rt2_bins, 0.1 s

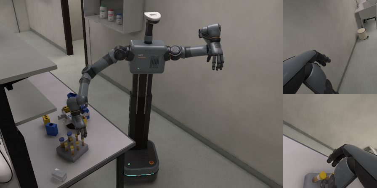R 546 -505 161, 1 0 -100, 93 36 1, 47, tips 17 15 123, 26 79 125, 6 79 125, -13 40 67. L 505 336 658, 0 0 -100, -100 0 0, 96, tips 17 13 122, 29 -106 123, 6 -107 125, -18 -107 121. Base. Camera 1763 -335 1238, -84 15 -53, 14 99 6

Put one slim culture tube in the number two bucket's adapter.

0 128 128 121 129 130 128 164 128 133 128 127 123 128 128 124 128 128 128 128 128 128 128 128 128 128 0 128 128 128 128 128 128 128 128 128 128 128 128 128 128 128
